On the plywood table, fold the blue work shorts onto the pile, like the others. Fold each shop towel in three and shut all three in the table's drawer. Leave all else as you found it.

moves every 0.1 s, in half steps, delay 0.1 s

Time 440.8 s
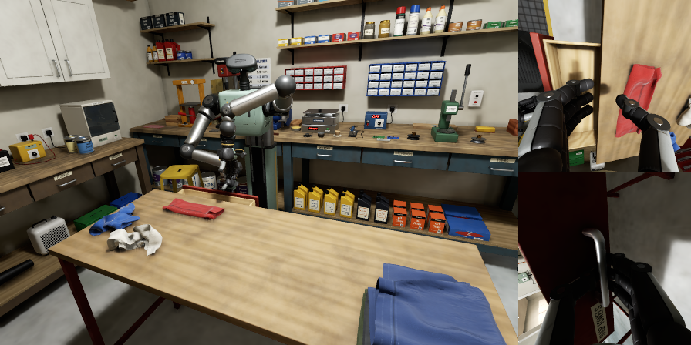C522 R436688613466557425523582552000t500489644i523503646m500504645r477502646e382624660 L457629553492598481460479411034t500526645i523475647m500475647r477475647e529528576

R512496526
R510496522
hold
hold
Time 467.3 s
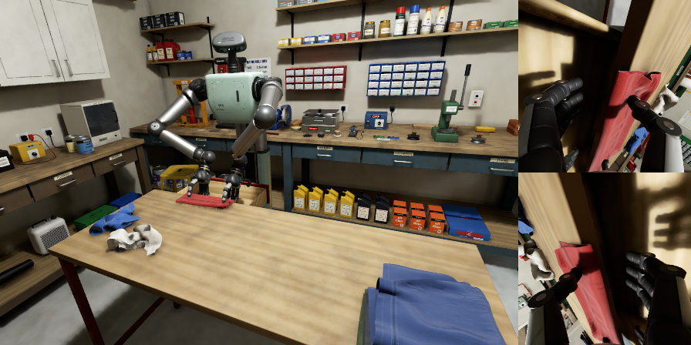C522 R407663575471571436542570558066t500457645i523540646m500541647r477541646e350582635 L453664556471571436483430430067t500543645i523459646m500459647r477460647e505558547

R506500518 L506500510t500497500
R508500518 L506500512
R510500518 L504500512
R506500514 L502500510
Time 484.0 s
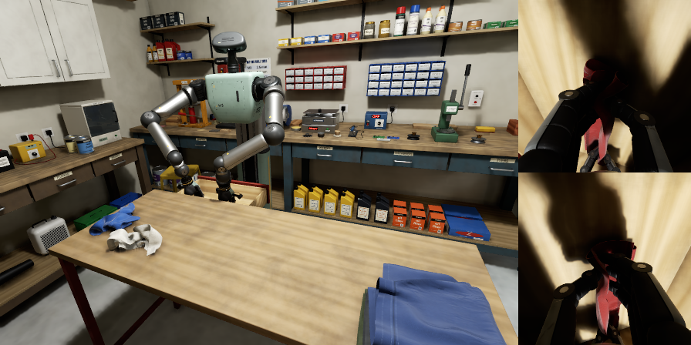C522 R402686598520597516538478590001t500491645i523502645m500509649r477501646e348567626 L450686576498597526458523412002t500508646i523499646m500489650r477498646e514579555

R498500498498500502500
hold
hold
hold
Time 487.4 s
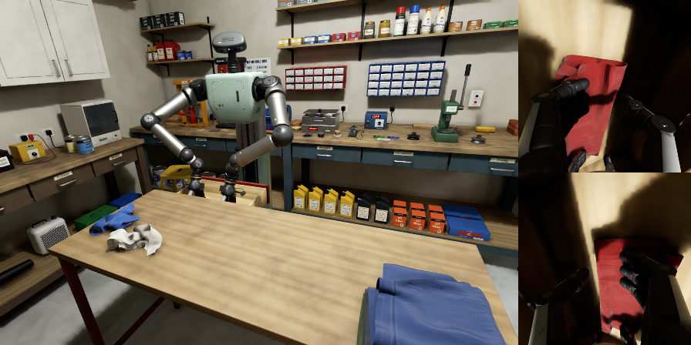C522 R399684590489591460540541582046t500467645i523530647m500531647r477531647e344571634 L447684568477591465465459416046t500532645i523469646m500469646r477469647e524581557

R514496528488500512500 L506496520484500502500m500508500
R514496526488500512500t500507500i500494500m500494500r500494500 L506494520484500502500t500494500i500506500m500506500r500506500
R514498526488502510500t500508500i500494500m500493500r500494500 L504498520484500502500t500492500i500507500m500506500r500507500
R512500526486502510500t500506500i500494500m500490500r500494500 L506500516484500502500t500490500i500509500m500505500r500510500
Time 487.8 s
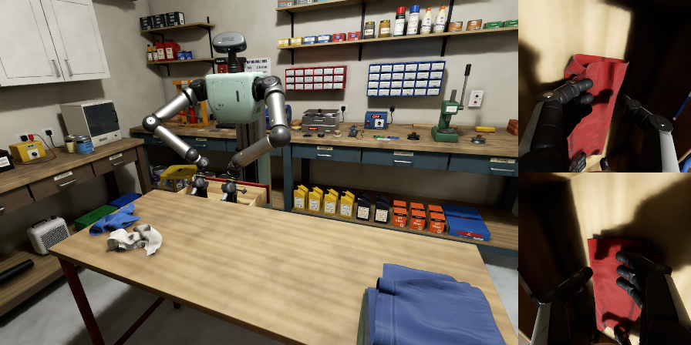C522 R401684596481586452537551578033t500474645i523524647m500525647r477524647e346573633 L448684572476586454466449421034t500528645i523475646m500476646r477475647e521582557

R510504526486500512500t500506500i500494500m500495500r500494500 L506504516482500502500t500496500i500505500m500505500r500505500
R512508526486500514500t500505500i500495500m500495500r500495500 L506508516482500502500t500496500i500505500m500505500r500505500
R512512524488500514500t500504498i500498499m500499499r500498499e567516447 L506510514482498502500t500496500m500504500
R510512522488500512500t500502500i500498500m500499500r500498500e573520451 L506512514482498500500t500497500i500501500m500501500
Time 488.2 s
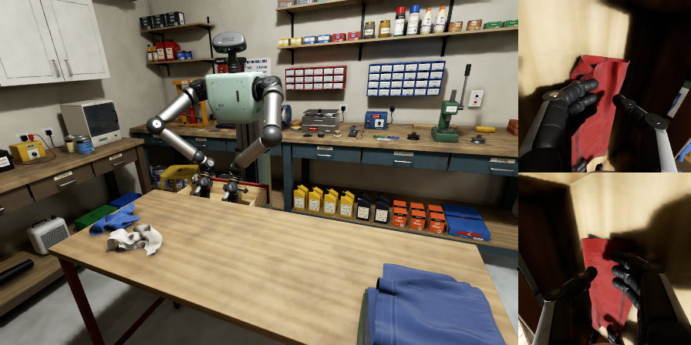C522 R403685601474579444532562572019t500480645i523518647m500518647r477518647e354575624 L449685575475579444467438429022t500521645i523482646m500482646r477482647e511582557

R508504510490500508500t500502500i500498500m500499500r500498500e548520475 L504508510488500500500t500499500i500501500m500501500
Rt500505498i500497499m500498499r500497499e516514498 Lt500499500
Rt500501500i500499500m500499500r500499500 Lt500496498i500502499m500502499r500503499
Lt500499500i500500501m500501500r500501500
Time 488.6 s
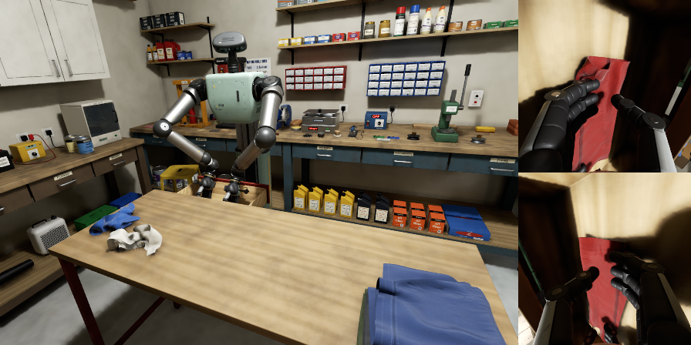C522 R405686603471574440529567569015t500484644i523515646m500516646r477515646e365578617 L450686576475574438467433433018t500519645i523484646m500483646r477484647e504583559

Lt500498500i500501500m500501500r500501500
Lt500495498i500503499m500502499r500502499
Lt500501501i500499500m500500501r500499500
R500498500 Li500499500
hold
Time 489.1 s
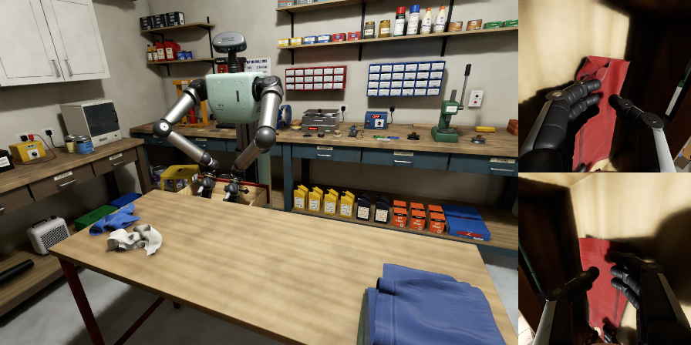C522 R405686603470574440529567569016t500483645i523516647m500516646r477516647e365579618 L450686576475574438467433433014t500516644i523485646m500484646r477485646e504583559

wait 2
L502500502
R502502500500500502500 L502502502
L500502502
hold
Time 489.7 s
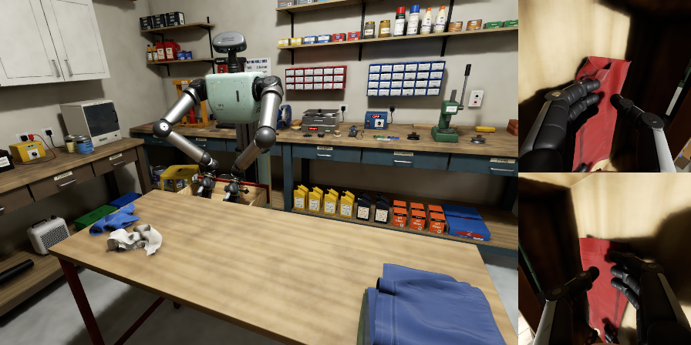C522 R405686602470574440528567569016t500483645i523516647m500516646r477516647e365579618 L450686576475574438467433433017t500518645i523485646m500484647r477484646e504583559

R498500494498500500500 L498500496498500502500
R494502486 L496502488
R490500478 L492502484
R488500478498500502500 L492500484498500500500
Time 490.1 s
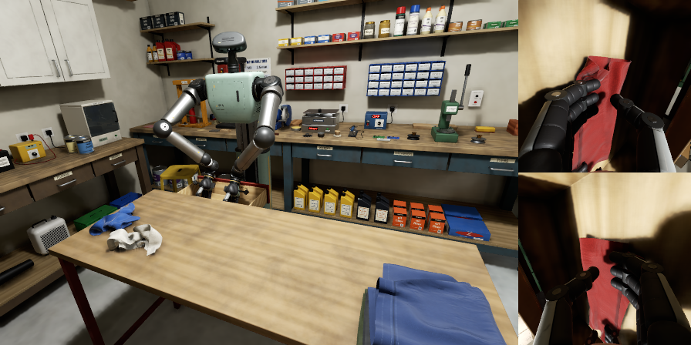C522 R404687601470574440528567568016t500483645i523516647m500516646r477516647e366578617 L449687575474574438467432434017t500518645i523485646m500484647r477484646e503583559

R490500478 L494500484
R492500478 L492500484
R490500476498502502500r500501500 L492500482498500502500
R490498476 L492500482
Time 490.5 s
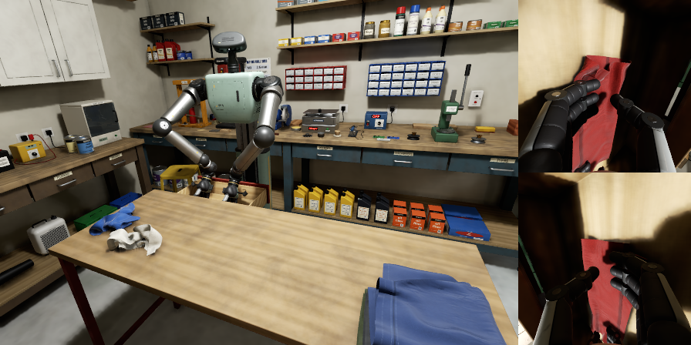C522 R402687596469573439528568568015t500483645i523516647m500516646r477515647e366576616 L448687571474573437467432434017t500518645i523485646m500484647r477484646e503582558

R490500478 L492500484498500500500
R492500482498500500500 L494502484498500500500
Rr500501500 L496502490i500499501
Ri500501500 L498500496
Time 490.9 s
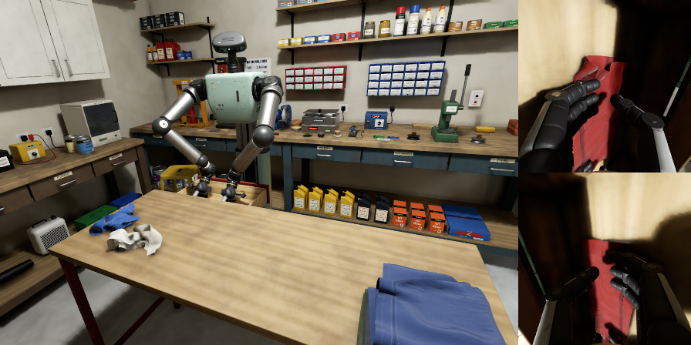C522 R399687591468572439528569567015t500483645i523515647m500516646r477515646e366575615 L446687567474572436468431435016t500518645i523485646m500484647r477484646e502581558

Rr500502501
Lm500500499
Rm500500501 Lr500499501
R498500496 L500500496
R494500488502500500500 L496500490
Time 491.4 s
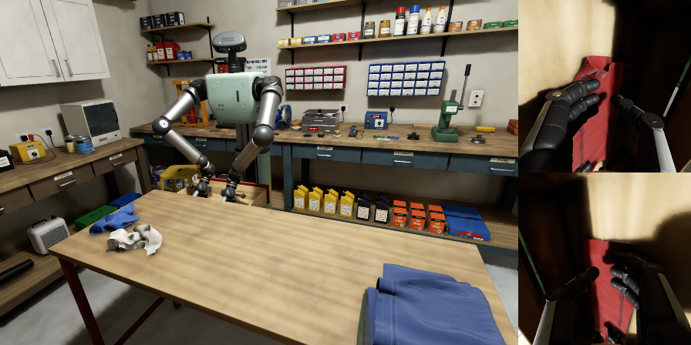C522 R399687591468572438528569567015t500483645i523516647m500516647r477515647e366575614 L445687566474572436468431435016t500518645i523484647m500485646r477484647e502581558

R492498482504500502500 L494500486502498500500
R490498478506500502500 L494500486504498498500
R490500480506500502500 L496500488i500499500
R490500480504500502500 L496500488502500498500m500499501r500499500
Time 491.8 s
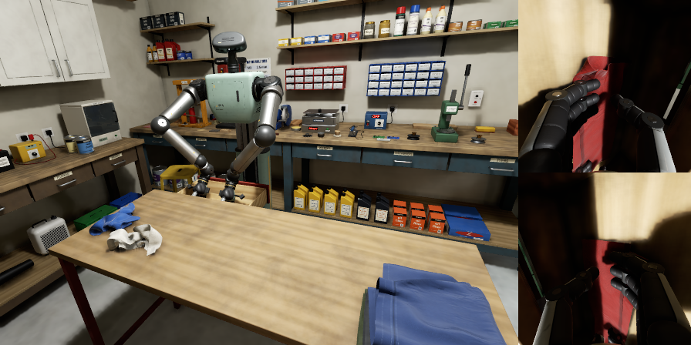C522 R397687587468574441527567569015t500483645i523516647m500516647r477516647e364573615 L444688564475574437468432434016t500518645i523484647m500484646r477484647e504581557

R492500480504500502500r500502500 L494500488i500498500
R492500480506500502500m500500499 L494500488504500500500
R494500486r500503501 L496500490
hold
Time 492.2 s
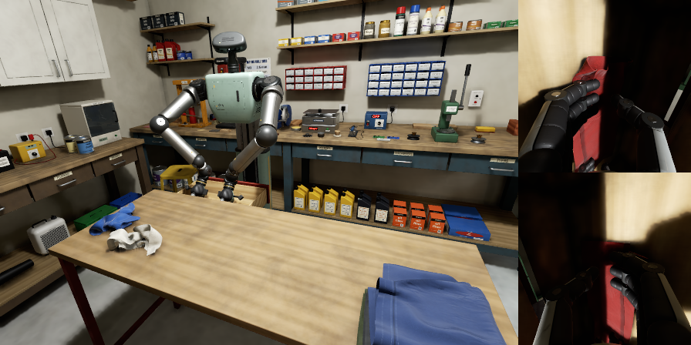C522 R396687583467576444527564572015t500483645i523516647m500516647r477515646e363572615 L443688561475575439468434432016t500518645i523484646m500484647r477484647e505581557

hold
hold
R502496504500500498500 L502494504500502498500
R504490508498500496500r500503501 L502486506
R504484512498500494500r500503501 L506478510i500500501
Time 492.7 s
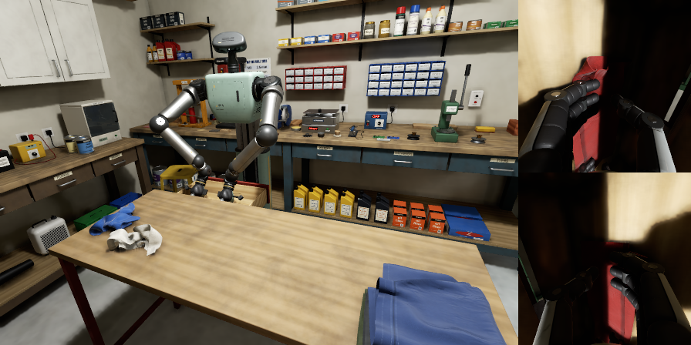C522 R395686582468576444527564572015t500483645i523516647m500516646r477516647e363572615 L443687561476576439467435432016t500518645i523484646m500484647r477484647e506580556

R506478518498500492500r500501500 L508472516502500500500i500501500
R510472524502500492500r500498499 L512468522506500498500r500501500
R514470528506500492500e466490523 L514468528510500498500
R516468530508500494500e457502539 L518468530510500498500
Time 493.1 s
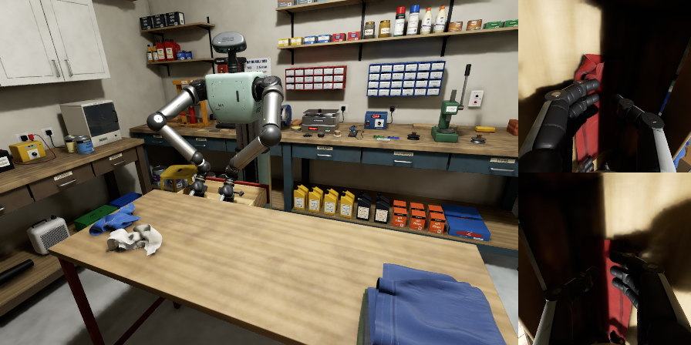C522 R397682586472578444530563572015t500483645i523516647m500516646r477518647e360568615 L445682564476577441466437431016t500518645i523484647m500484647r477484647e511580556

R519468532508500494500r500499500e461508541 L518468530510500498500
R516466528508500494500 L516466528510500498500
R516466524508500492500 L516466524510500498500
R514464516508500494500 L512464516510500498500
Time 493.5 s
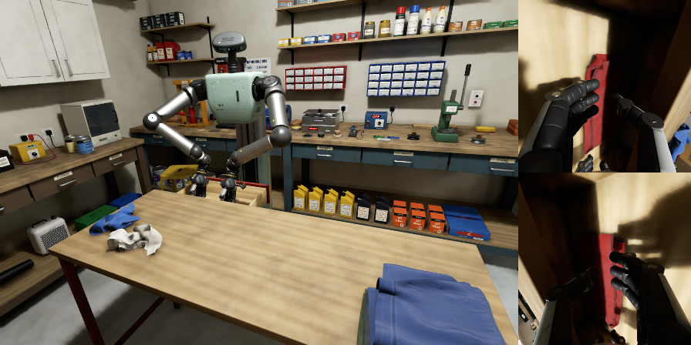C522 R400676592476582449533557575015t500483645i523516647m500516646r477516646e351569624 L448675571478582448465443426016t500518645i523484647m500484647r477484647e524584558

R510462510510500494500 L508462510510500498500
R506464506510500496500 L506466506510500496500
R504468504508500496500 L502466504508500496500
R504472504506500498500e500498496 L502468500506498498500
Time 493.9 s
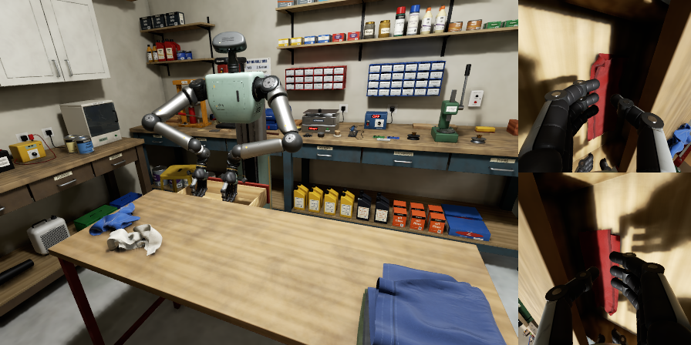C522 R403668595480587455536549579015t500483645i523516647m500516646r477516646e346572632 L450668574479587455463451421016t500518645i523484647m500484647r477484647e537595570

R502472504506500498500e504492488 L500468498504498498500
R504472502506500498500e504490488 L504470498504498498500
R504474502506502498500e504484484 L506472498504498498500e471574655
R504474502506502498500e506474476 L508472498504498496500e453558663
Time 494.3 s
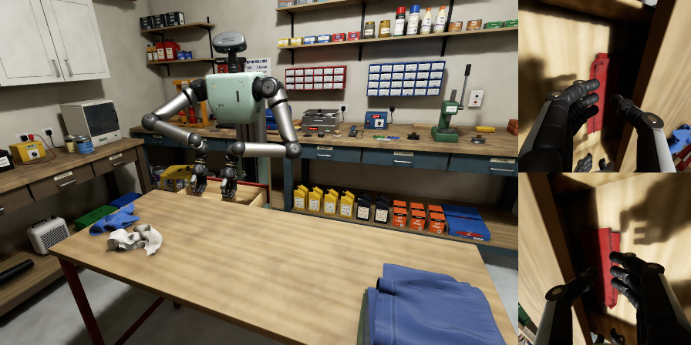C522 R403662595482589459537545582015t500483645i523516647m500516646r477516646e346571631 L450662574481590460462456419016t500518645i523484647m500484647r477484647e539613597

R502470504508500498500e504460470 L512472500506498494500e439544667
R502468504508500498500e503452468 L510470502506498496500e438522635
R504476502506500498500e504460474 L506474502504498496500e453510583
R502484502506500498500e502474484 L502482500e471504542
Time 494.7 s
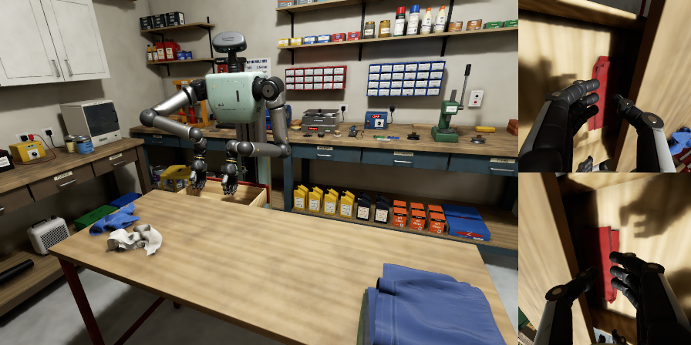C522 R404656596484592464538540583015t500483645i523516647m500516646r477516646e347563625 L452656574483592465461461416016t500518645i523484647m500484647r477485647e527622631

R502492500e500488494 L502490498e486502514
Re500496498 Le496500500
hold
hold
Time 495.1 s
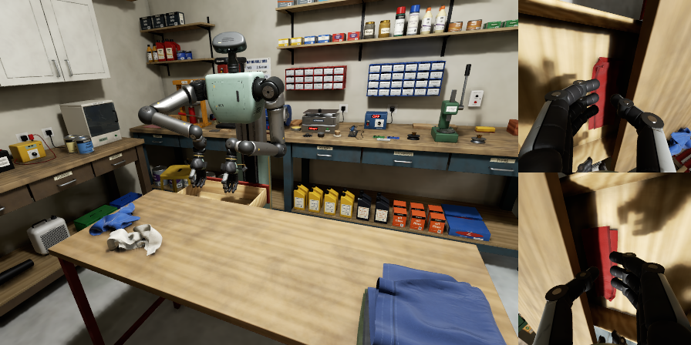C522 R404654596485593466539537584015t500483645i523516647m500516646r477516646e347560623 L452654574485593465461462416016t500518645i523484647m500484647r477485647e523622637

R500490498498500500500t500496500i500503500m500503500r500503500e500488494 L502490496496500502500t500502500i500498500m500498500r500497500e520498480
R498482494t500493500i500506500m500507500r500507500e502474488 L504482490490500504500t500506500i500494500m500494500r500493500e541496459
R496470488496500502500t500490500i500509500m500510500r500510500e504458480 L512470482484500508500t500509500i500491500m500491500r500490500e567490433
R494460486t500490500i500509500m500510500r500510500e508444474 L516460476480500512500t500510500i500490500m500490500r500490500e586478401
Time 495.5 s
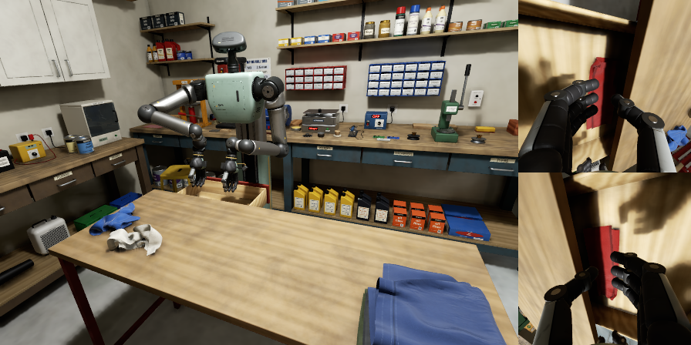C522 R404652595485593465539538584020t500480645i523519647m500518646r477518647e348557621 L452652573484591462462459417020t500519645i523482647m500482647r477482647e528622633

R492452480496500502500i500507500e512426472 L518452472474500514500e596456362
R492448478494500502500e514418472 L516448470472500514500e587432327
R490452478494500504500r500501500e508434484 L512454470474500514500e557414321
R488456480e500456498 L508462472476500512500e519414344
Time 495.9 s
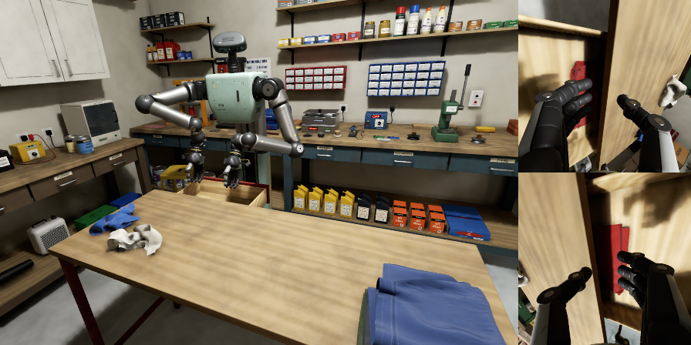C522 R402643591483591462538542583039t500471645i523527647m500528646r477528647e350542616 L455643567476581446467441427039t500528645i523473647m500472647r477473647e547613605

R484462476496500502500e490468508 L498466470478500510500e492432384
R482462470494500502500 L485466466482500508500e479446412
R479464464 L477470460486500506500e473444422
R477466460496500502500 L475474452486500506500e465434417
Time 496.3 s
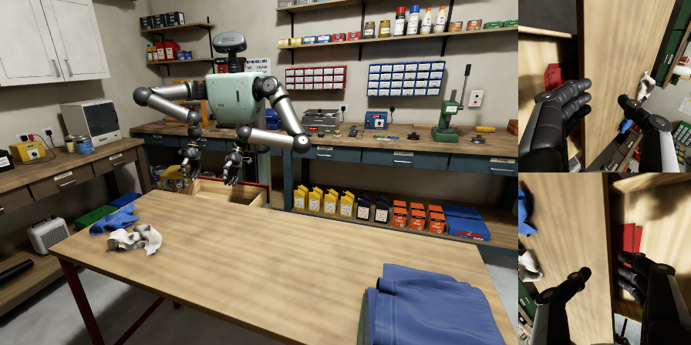C522 R399634585481589459537545581040t500470645i523528647m500528646r477528647e349534616 L455635559470568433472427438040t500529645i523472647m500472647r477472647e548597578

R473470456496500502500 L473476448486500506500e453418409
R473472454496500502500 L471478446488502506500e439404411
R473472456496500502500 L471478448488502506500e427396419
R475474462496500502500 L475480452488500504500e423396431
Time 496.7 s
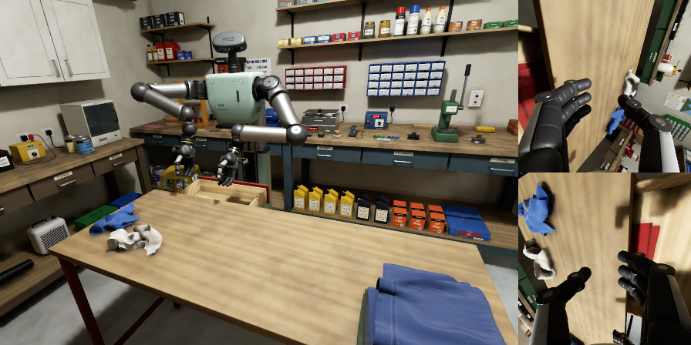C522 R393628575480588457536548580040t500470645i523528647m500528646r477528647e345529620 L450630547466560427476420446040t500529645i523472647m500472647r477472647e538581559

R477474466496500500500 L477478454490500504500e413376441
R482474470496500500500 L479480460e409354449
R482474472496500502500 L481480460500500498500e423346465
R482472472 L483478458506498494500e448360483
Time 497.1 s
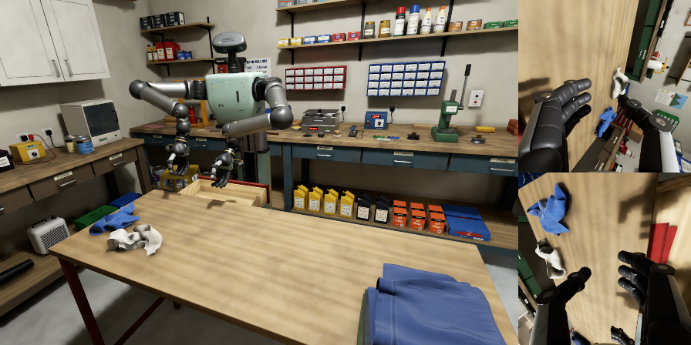C522 R388623567480587455536550579040t500470645i523528647m500528646r477528647e343526624 L445626536464553423479415452040t500529645i523472647m500472647r477472647e520555545

R477464468496500502500 L479474450516500492500e478366496
R475458462496500502500 L471470440524500490500e500388502
R473454462496500502500 L469464438528502488500e514422504
R475450464494500502500 L473462446528502488500e516446506
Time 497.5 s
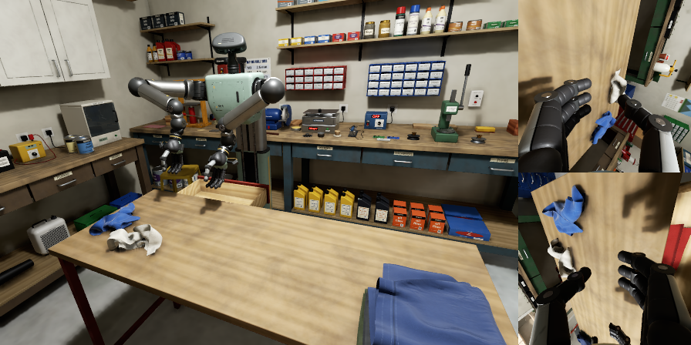C522 R383615559478585453535552578040t500470645i523528647m500528646r477528647e341522626 L440621524468562428475421443040t500529645i523472647m500472647r477472647e514528544

R482454472 L483462466526502488500
R488450478496500502500 L492454484520502490500
R492452486496500502500 L500446500514500494500
R496452490 L506440510508500496500
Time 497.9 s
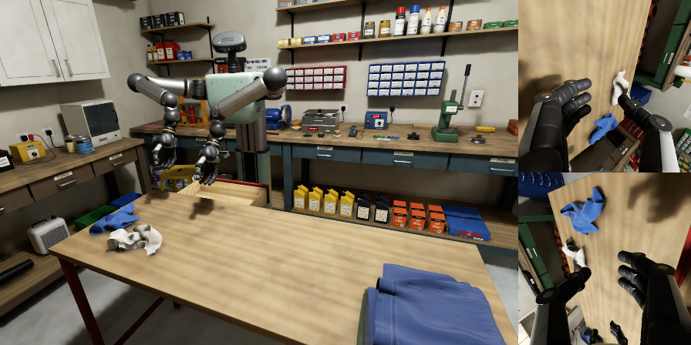C522 R379605552477584450535555576040t500470645i523528647m500528646r477528647e340517629 L436613516473576441468435431040t500529645i523472647m500472647r477472647e517517545

R496452490498500502500 L508432514506500496500
R496454492498500502500 L508430516506500496500
R498458492496500500500 L508434514506498498500e510458514
R498462494 L506444514504500498500
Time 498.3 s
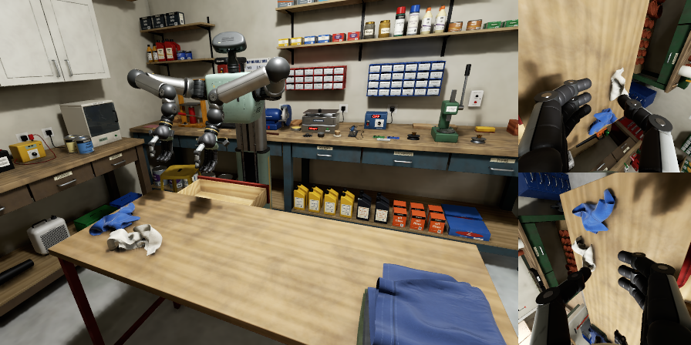C522 R377595550477583449534556575040t500470645i523528647m500528646r477528647e341512631 L437599518475580446467440427040t500529645i523472647m500472647r477472647e520509547

R498472496498500502500 L504456510504500498500
R498480498 L504470506
L502484504
R502496500
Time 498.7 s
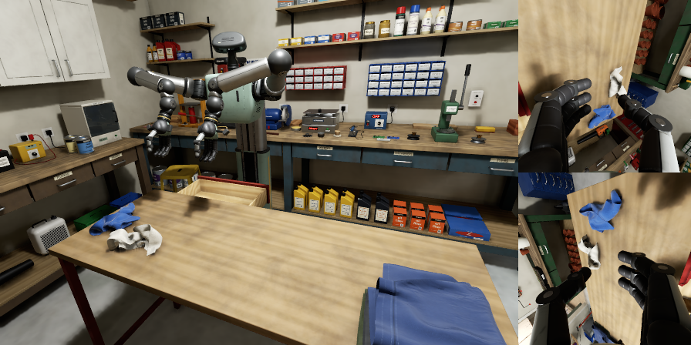C522 R377589549476582447534558574040t500470645i523528647m500528646r477528647e341510632 L438590520476582448467443425040t500529645i523472647m500472647r477472647e522503550

R502498502
L502500502
hold
hold
hold
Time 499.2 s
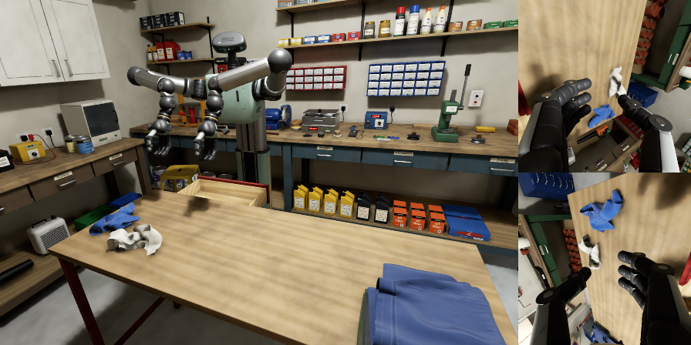C522 R377589548476582447534558574040t500470645i523528647m500528646r477528647e341509632 L438589520476582448467443425040t500529645i523472647m500472647r477472647e522503550

R502498504
hold
hold
hold
B503500500
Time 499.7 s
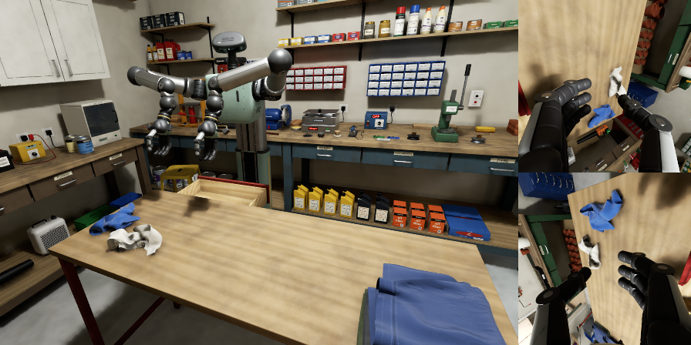C522 R377589549476582447534558574040t500470645i523528647m500528646r477528647e341509632 L438589520476582448467443425040t500529645i523472647m500472647r477472647e522503550

B511499500
R500500500 B522499499
B532498499
B540498499
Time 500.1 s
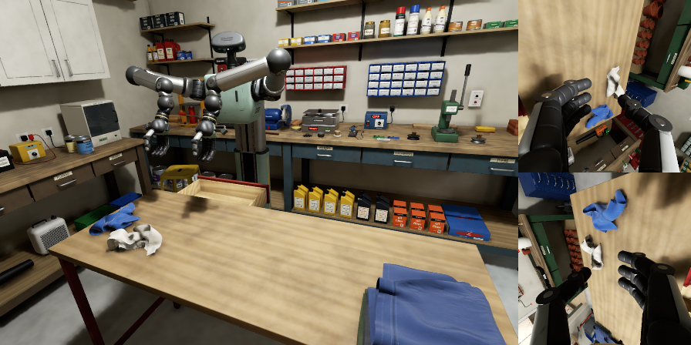C522 R374588544476581447534558574040t500470645i523528647m500528646r477528647e339510628 L436589516476582448467442426040t500529645i523472647m500472647r477472647e520503546

B545497499
B545498499
B543498499
B537498499
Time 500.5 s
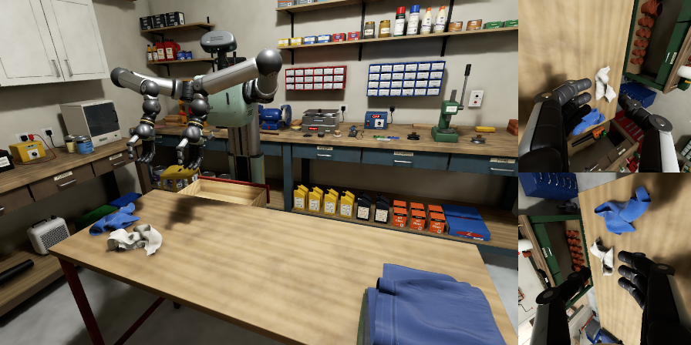C522 R364589526476582448534558574040t500470645i523528647m500528646r477528647e330510612 L425590497476582448466443425040t500529645i523472647m500472647r477472647e511503529

B528498499
B517499500
hold
hold
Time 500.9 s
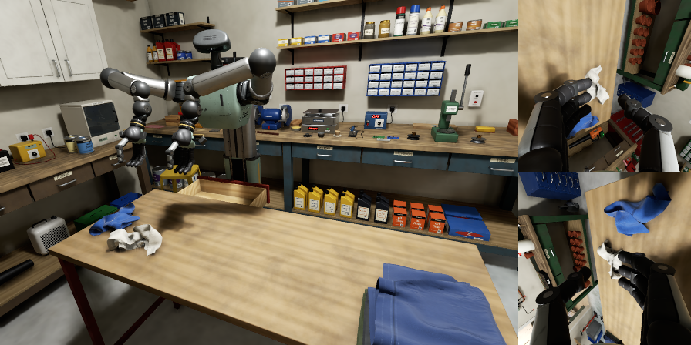C522 R359589517476582448534558574040t500470645i523528647m500528646r477528647e324509601 L420590488476582448466443425040t500529645i523472647m500472647r477472647e505502518

hold
hold
hold
hold
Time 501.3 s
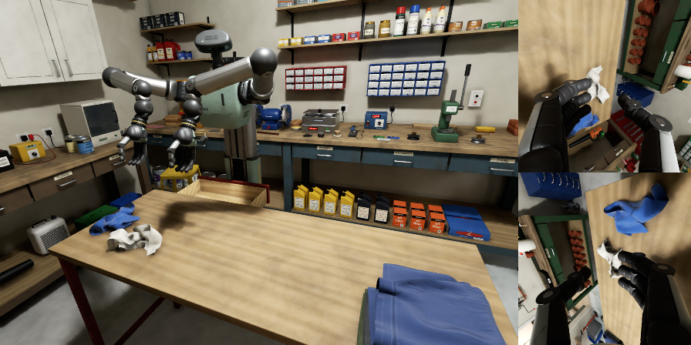C522 R360588518476581447534558574040t500470645i523528647m500528646r477528647e324509601 L421589489476582448466442425040t500529645i523472647m500472647r477472647e505502518

hold
hold
hold
R502498504 L502498504
